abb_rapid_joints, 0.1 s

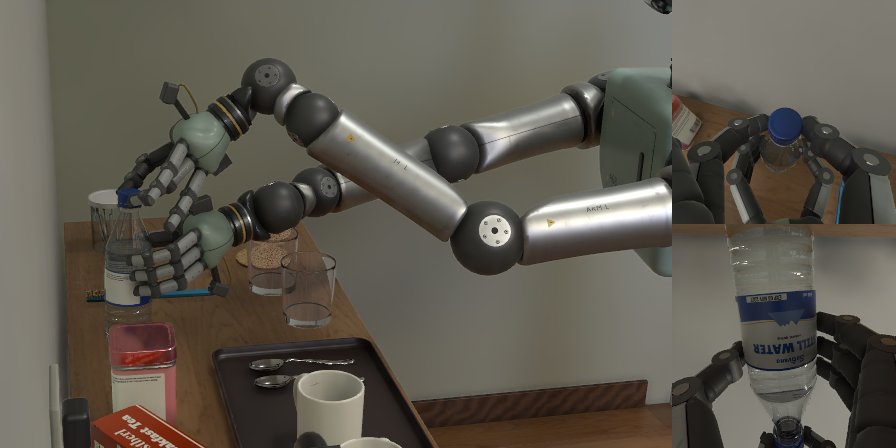R joints 78 -15 -67 27 -5 -15 -26, 892 202 113, 86 47 -19, -47 88 1, 52, tips 0 -38 144, 23 32 146, 0 32 146, -23 31 146. L joints 76 7 -32 57 -7 -81 136, 886 197 215, 78 30 -55, 36 -93 -1, 24, tips 0 23 144, 23 -97 134, 0 -19 145, -23 -97 134. Torso joints 514. Camera 771 1621 700, -10 -93 -35, -99 10 3
T_ROB_R: MoveAbsJ [78.2,-15.0,-67.2,27.2,-5.2,-15.4,-26.2], vmax, fine, tool0;
T_ROB_R: g_MoveTo 52.0;
T_ROB_R: Set_thumb [0.0,-38.0,144.4];
T_ROB_R: Set_index [23.0,31.7,146.2];
T_ROB_R: Set_middle [0.0,31.7,146.4];
T_ROB_R: Set_ring [-23.0,31.3,146.2];
T_ROB_L: MoveAbsJ [76.5,6.6,-32.4,57.2,-6.6,-80.8,135.6], vmax, fine, tool0;
T_ROB_L: g_MoveTo 23.7;
T_ROB_L: Set_thumb [0.0,22.6,144.3];
T_ROB_L: Set_index [23.0,-97.1,133.7];
T_ROB_L: Set_middle [0.0,-18.8,145.3];
T_ROB_L: Set_ring [-23.0,-97.1,133.7];
Set_torso [514.3];

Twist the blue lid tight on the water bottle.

T_ROB_R: MoveAbsJ [78.2,-15.0,-67.3,27.4,-5.3,-15.4,-26.2], vmax, fine, tool0;
T_ROB_R: g_MoveTo 37.3;
T_ROB_R: Set_thumb [0.0,-17.6,139.9];
T_ROB_R: Set_index [23.0,20.1,143.5];
T_ROB_R: Set_middle [0.0,20.6,144.8];
T_ROB_R: Set_ring [-23.0,20.1,144.0];
T_ROB_L: MoveAbsJ [72.0,7.0,-18.3,62.1,-20.8,-75.9,129.9], vmax, fine, tool0;
T_ROB_L: g_MoveTo 8.5;
T_ROB_L: Set_thumb [0.0,-10.1,127.5];
T_ROB_L: Set_index [23.0,-91.1,138.7];
T_ROB_L: Set_middle [0.0,25.9,116.3];
T_ROB_L: Set_ring [-23.0,-91.1,138.7];
